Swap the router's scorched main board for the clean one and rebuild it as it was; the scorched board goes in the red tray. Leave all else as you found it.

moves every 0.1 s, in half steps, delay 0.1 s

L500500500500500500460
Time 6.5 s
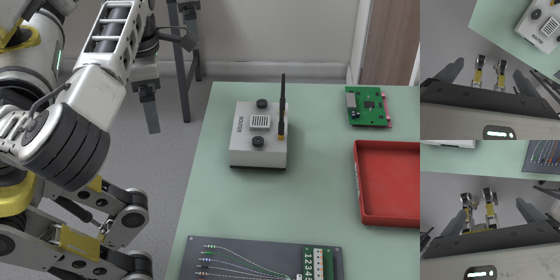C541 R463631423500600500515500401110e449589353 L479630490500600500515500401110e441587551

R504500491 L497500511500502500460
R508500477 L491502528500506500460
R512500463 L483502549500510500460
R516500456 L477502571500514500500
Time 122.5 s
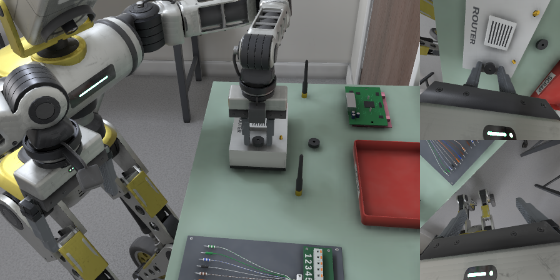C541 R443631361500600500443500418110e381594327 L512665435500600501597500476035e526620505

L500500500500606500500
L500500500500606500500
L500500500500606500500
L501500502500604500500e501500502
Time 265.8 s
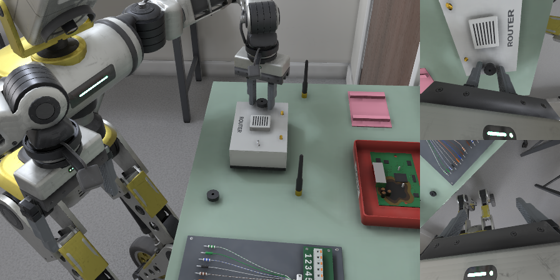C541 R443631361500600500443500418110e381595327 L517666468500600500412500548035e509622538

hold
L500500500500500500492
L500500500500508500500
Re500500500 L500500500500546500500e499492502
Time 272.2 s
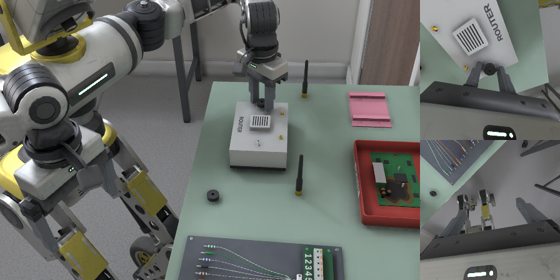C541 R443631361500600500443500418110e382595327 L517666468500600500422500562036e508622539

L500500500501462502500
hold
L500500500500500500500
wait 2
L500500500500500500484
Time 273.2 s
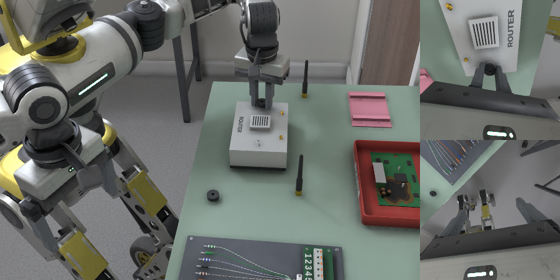C541 R443631361500600500443500418110e382595327 L517666468500600500412500548024e508622538

L500500500500566500494
L500500500500596500500
L500500500500604500500
L500500500500606500500
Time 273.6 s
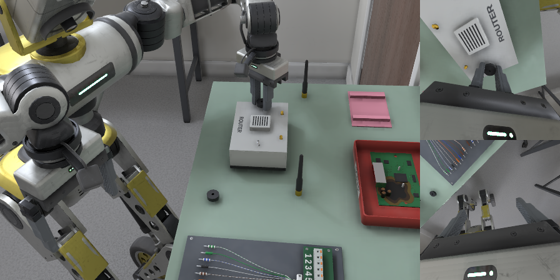C541 R443631361500600500443500418110e382595327 L517666468500600500440500580023e508623538

L500500500500606500500
L500500500500606500500
L500500500499606498500
L500500500499606498500
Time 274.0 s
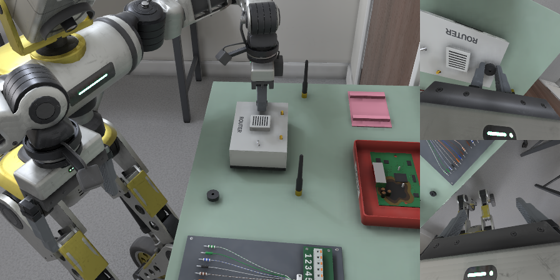C541 R443631361500600500443500418110e382595327 L517666468499600500526500597023e509623538

Re501500502 L500500500500606500500e500494500
L500500500500606500500
L500500500500606500500
L499500498500606500500
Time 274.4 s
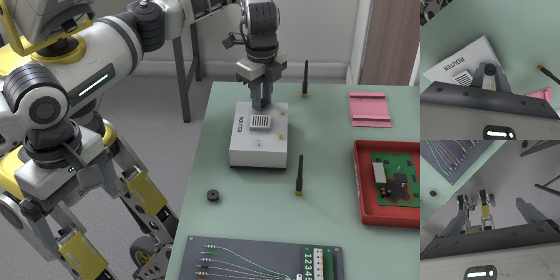C541 R443631361500600500443500418110e382595327 L517666468500600500582500557023e508622538

L499500498500606500500
L499500498500606500500
L499502498500606500500
L499502498500606500500
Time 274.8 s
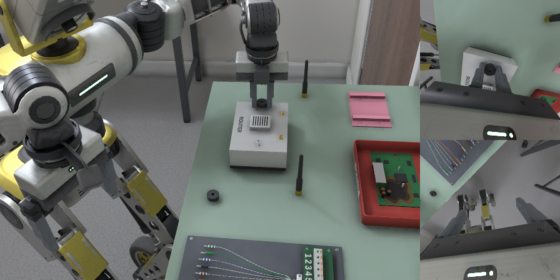C541 R443631361500600500443500418110e382595327 L517666468500600500595500470023e509623538

L499502498500606500500
L499502498500606500500
L499502498500606500500
L498502499500606500500
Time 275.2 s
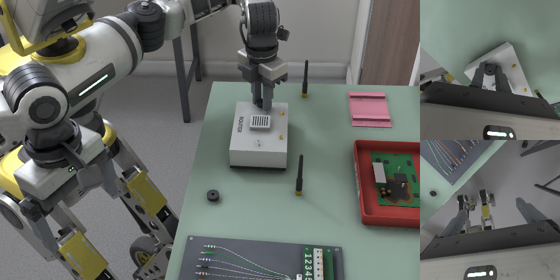C541 R443631361500600500443500418110e382595327 L517666468500600500553500415023e509623538

L498502499500606500500e502496499
L498502499500606500500
L498502501502606499500
L498502501502606499500
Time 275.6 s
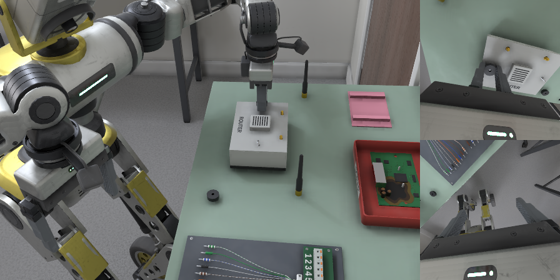C541 R443631361500600500443500418110e382595327 L517666468500600499476499403023e508623539

L498502501502606499500
L498502501500582500500
L498502501500540500500
hold
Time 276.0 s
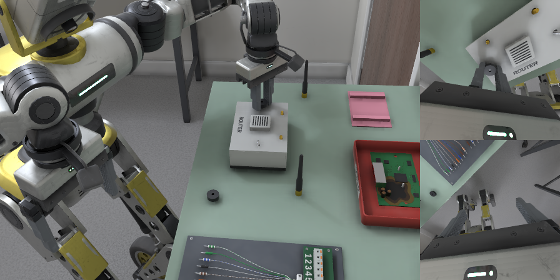C541 R443631361500600500443500418110e382595327 L517666468500600499417499444023e508623539

hold
L498502501502500499512
hold
hold
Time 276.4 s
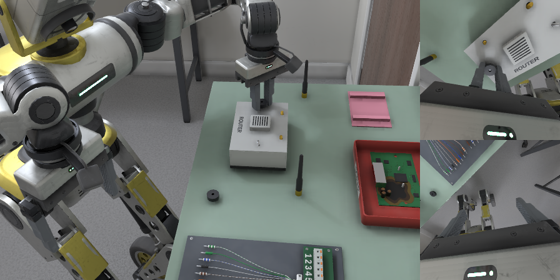C541 R443631361500600500443500418110e382595327 L517666468500600500414500449035e509623538

hold
L502500499500492500500
L502500499500454500500
L500500500500414500500
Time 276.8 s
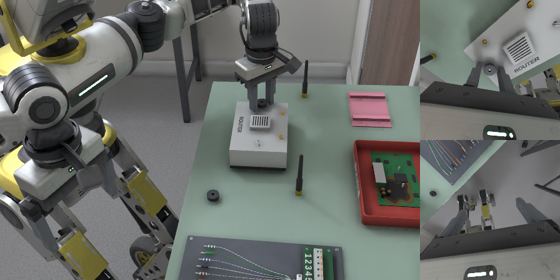C541 R443631361500600500443500418110e382595327 L517666468500600500418500442035e509623538

L500500500500398500500
L500500500500394500500e499492504
L500500500499394498500
L500498500499394498500
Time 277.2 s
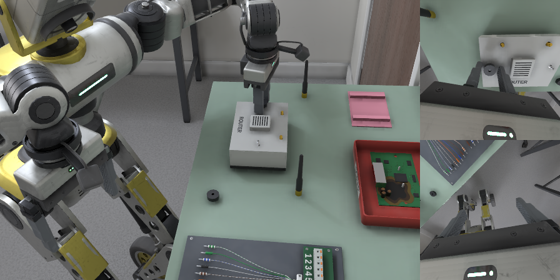C541 R443631361500600500443500418110e382594327 L517666468500600500482500402035e509622538

L500500500498394501500
L500500500498394501500
L500500500500394500500
L500500500500396500500
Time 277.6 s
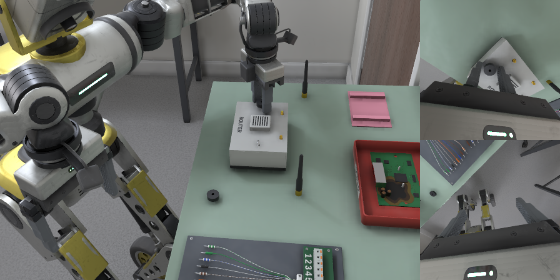C541 R443631361500600500443500418110e382594327 L517666468500600500550500413035e508623539

L500500500500396500500
L500500500500394500500
L500500500500394500500
L500500500500394500500
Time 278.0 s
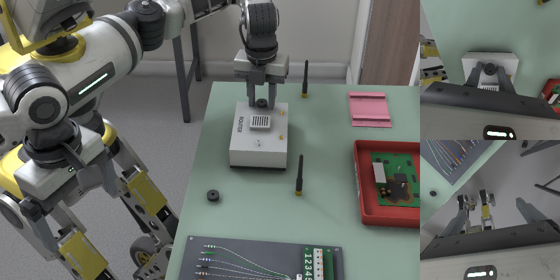C541 R443631361500600500443500418110e382594327 L517666468500600500599500485035e509623538

L500500500498394501500
L500500500498394501500
L500500500500394500500
L500500500500394500500e502494501
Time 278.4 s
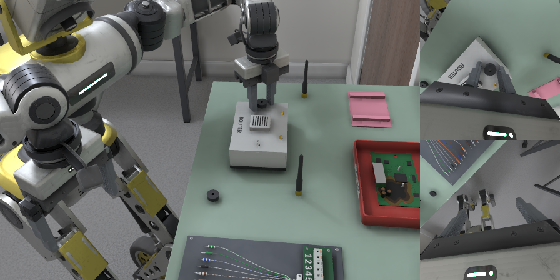C541 R443631361500600500443500418110e382594327 L517666468500600500585500553035e508623538

L500500500500394500500
L500500500500394500500
L500500500501396502500
L500500500500396500500
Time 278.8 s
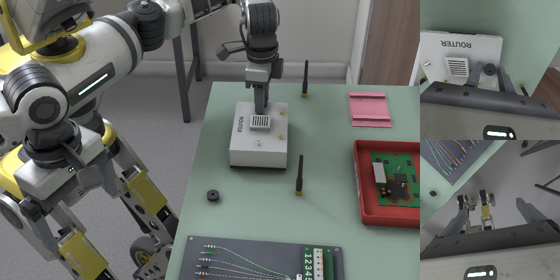C541 R443631361500600500443500418110e382594327 L517666468500600500510500599035e509623538

L500500500500394500500
L500500500500394500500
L500500500500394500500
L500500500500402500500
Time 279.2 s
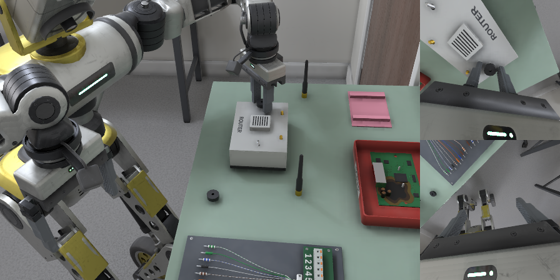C541 R443631361500600500443500418110e382594327 L517666468500600500436500576035e509623538

L500500500500440500500
L500500500500478500500
hold
hold
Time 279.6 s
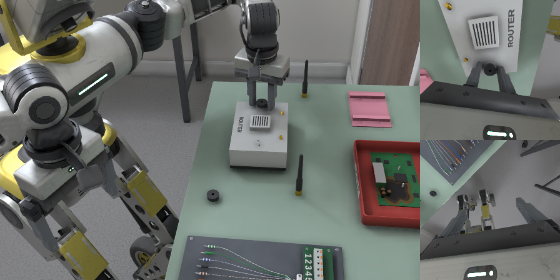C541 R443631361500600500443500418110e382594327 L517666468500600500412500547035e509623538

L500500500500502500484
hold
hold
hold
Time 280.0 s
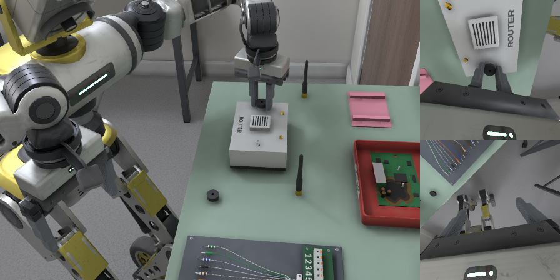C541 R443631361500600500443500418110e382594327 L517666468500600500412500548025e509623538

L500500500500508500492
L500500500500544500500
L500500500500584500500
Re501500502 L500500500500602500500e499494502
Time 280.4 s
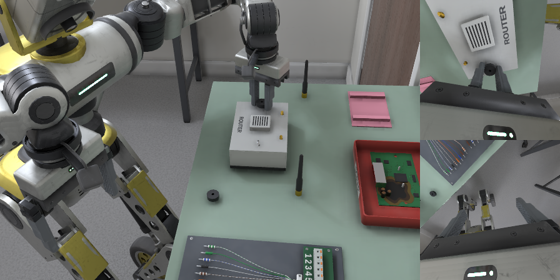C541 R443631361500600500443500418110e382594327 L517666468500600500426500567025e509623538

L500500500500606500500
L500500500500606500500
L500500500500606500500
L500500500500606500500
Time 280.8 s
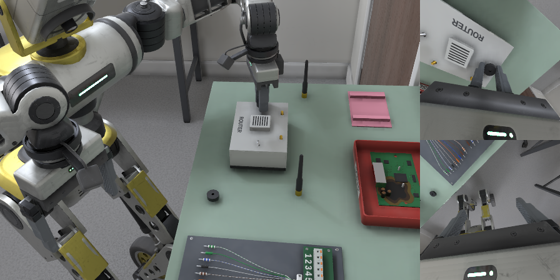C541 R443631361500600500443500418110e381594327 L517666468500600500496500600025e508622538

L500500500500606500500
L500500500500606500500
L500500500500606500500
L500500500500606500500
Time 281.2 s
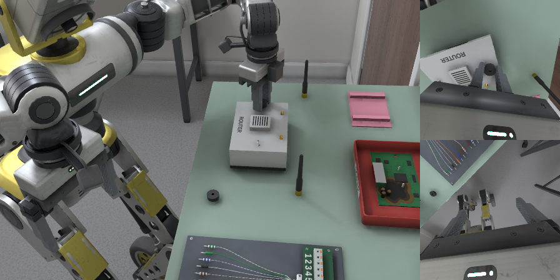C541 R443631361500600500443500418110e382594327 L517666468500600500577500564025e508623538

L500500500500604500500
L500500500500604500500
L499500498500606500500e502494501
L499500498499606498500
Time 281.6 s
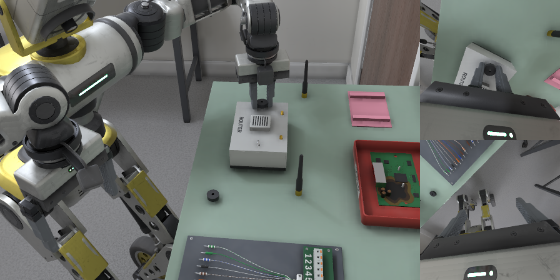C541 R443631361500600500443500418110e382594327 L517666468500600500600500500025e509623538

L499502498499606498500
L499502498500606500500
L499502498500606500500
L499502498500606500500
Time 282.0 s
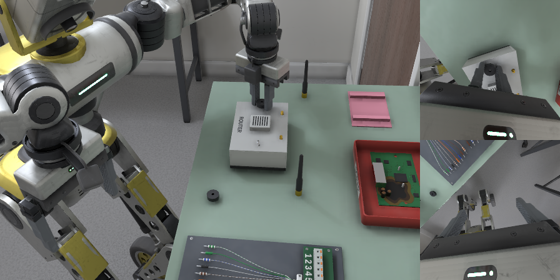C541 R443631361500600500443500418110e381594327 L517666468500600500569500428025e509623538

L499502498500606500500
L500502500500606500500
L498502501500606500500
L498502501500606500500
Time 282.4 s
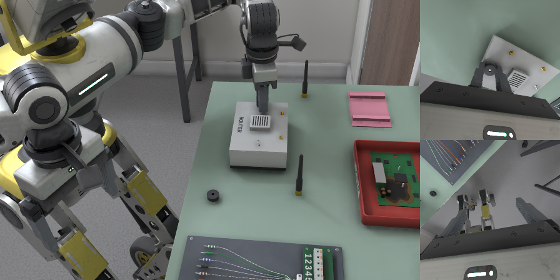C541 R443631361500600500443500418110e381594327 L517666468500600500496500400025e509623538

L498502501500606500500
L500502500500606500500
L500502500500600500500
L500502500500562500500
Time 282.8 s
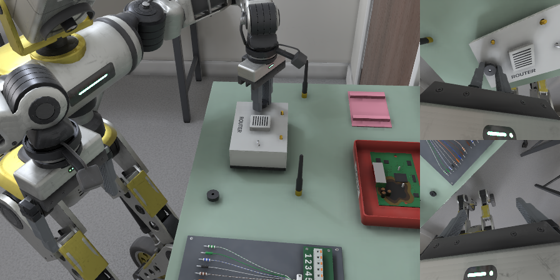C541 R443631361500600500443500418110e381594327 L517666468500600500420500440025e508623538

hold
L498502501500504500500
L498502501500500500500
L500502500500498500510
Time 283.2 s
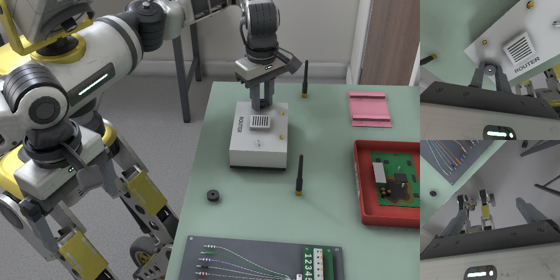C541 R443631361500600500443500418110e381594327 L517666468500600500414500448025e508624538

hold
hold
hold
L500500500500492500500
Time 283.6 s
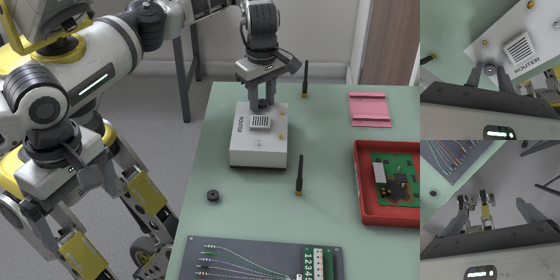C541 R443631361500600500443500418110e381594327 L517667468500600500415500448035e509624538

Re500502500 L500498500500458500500e499492502
L500498500500420500500
L500498500500402500500
L498502501500400500500
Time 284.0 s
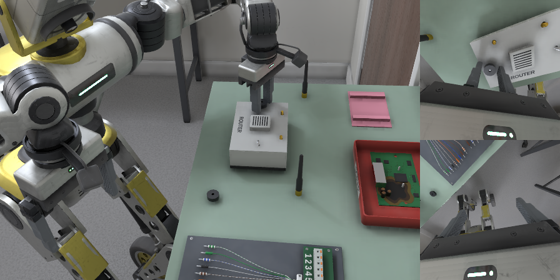C541 R443631361500600500443500418110e382595327 L517666468500600500443500418035e508623538

L500500500500398500500
L500500500500398500500
L500500500500400500500
L500500500500400500500
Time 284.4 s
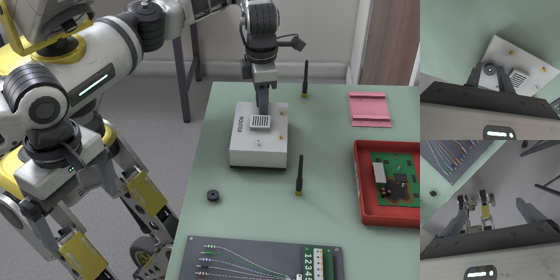C541 R443631361500600500443500418110e382594327 L517667468500600500516500401035e509623538

L500500500500398500500
L500500500500398500500
L500500500498400501500
L500500500498400501500
